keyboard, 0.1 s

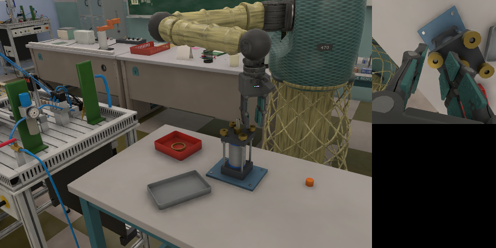R 187 411 886, 1 100 0, -99 1 -12, 30. Base. Camera 607, -2 43 90, 100 5 0

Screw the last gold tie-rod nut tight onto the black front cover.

> f6 q4
